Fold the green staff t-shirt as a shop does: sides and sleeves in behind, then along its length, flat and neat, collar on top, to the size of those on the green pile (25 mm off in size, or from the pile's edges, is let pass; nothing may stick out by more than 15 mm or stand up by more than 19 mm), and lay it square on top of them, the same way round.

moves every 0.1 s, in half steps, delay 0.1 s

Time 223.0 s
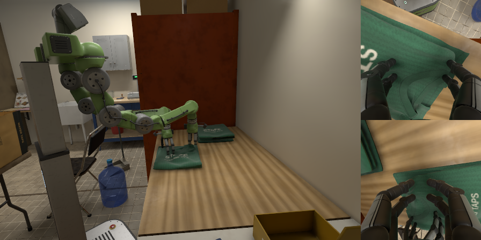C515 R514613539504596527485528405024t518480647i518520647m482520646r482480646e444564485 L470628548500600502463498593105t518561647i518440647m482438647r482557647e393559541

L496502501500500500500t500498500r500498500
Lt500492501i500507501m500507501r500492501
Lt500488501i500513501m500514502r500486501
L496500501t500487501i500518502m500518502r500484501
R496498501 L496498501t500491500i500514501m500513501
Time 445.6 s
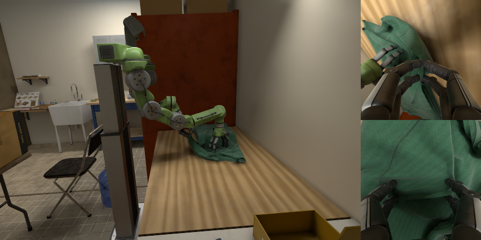C515 R558629546500600499418499443092t518447647i518554648m482556647r482445647e488570515 L508604549544590500416541536000t518509645i518496643m482492645r482507644e428569602

R497502497i500486500m500486500r500515500
R497500497i500495499m500494499r500507499
R497492495t500503499i500499499m500498499r500503499
R499476496t500504499i500500499m500499499r500502499
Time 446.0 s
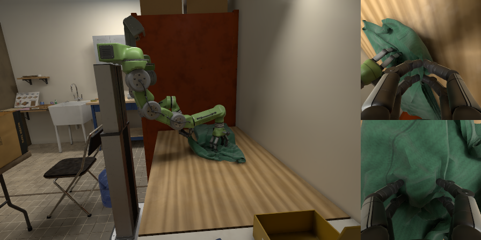C515 R558629545499600499418499443065t518458647i518540647m482541648r482460647e488570515 L508604549544590499416541536000t518509645i518496643m482492645r482507644e428569602

R499462494t500506499i500497499m500497499r500504499
R502452492t500505500r500503499
R503448486500498500500
R506452481500492500500t500493500i500506500m500505500r500493500
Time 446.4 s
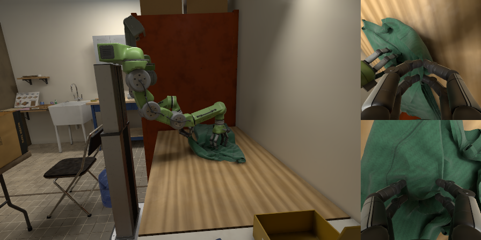C515 R558621544500600499418499443057t518464646i518537646m482539646r482463646e488567515 L508604549542591500415540535000t518509645i518496643m482492645r482507644e429569601

R505462478500488500500t500486500i500512500m500511500r500487500
R503478484t500482500i500517500m500516500r500482500
R502492492500496500500t500484500i500516500m500516500r500484500
hold
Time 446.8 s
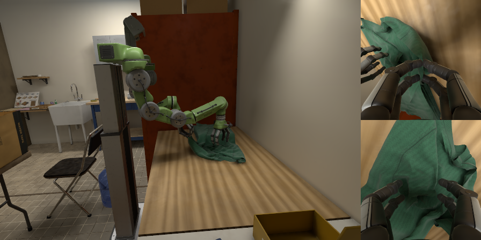C515 R559615540500600499421499438084t518449646i518550647m482550647r482450646e489566513 L508604549542591501415539534000t518509645i518496643m482492645r482507644e429569601

hold
hold
hold
hold
R499498494
